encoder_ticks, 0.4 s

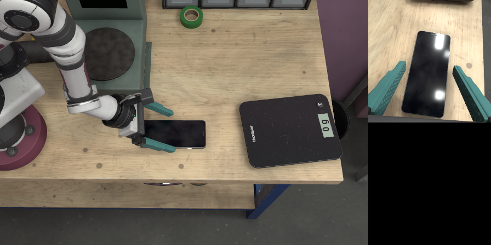R joints -44 41 145 161 53 -15, 261 271 930, 42 49 -77, 76 -65 0, 80. Camera 532 56 1791, -28 27 -92, 70 71 0
1549,2513,3696,3880,2654,1879,80

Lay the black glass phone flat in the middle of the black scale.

1544,2558,3676,3874,2698,1863,80
